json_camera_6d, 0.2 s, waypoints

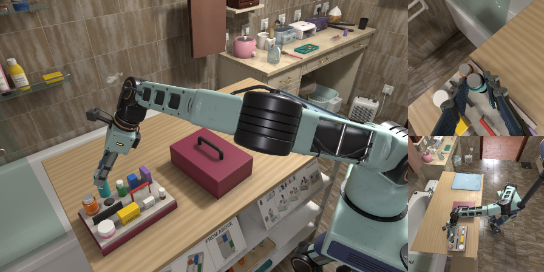R -292 109 787, -49 76 42, -20 -57 80, 31. Base. Camera 706, -3 -80 -60
{"arm": {"position": [-0.292, 0.109, 0.787], "rotation": [-0.848, -0.307, -0.432, -0.198, -0.572, 0.796], "gripper": 0.031}, "base": [0.000, 0.000, 0.000]}

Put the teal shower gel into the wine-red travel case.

{"arm": {"position": [-0.290, 0.128, 0.802], "rotation": [-0.848, -0.307, -0.432, -0.198, -0.572, 0.796], "gripper": 0.023}, "base": [0.000, 0.000, 0.000]}
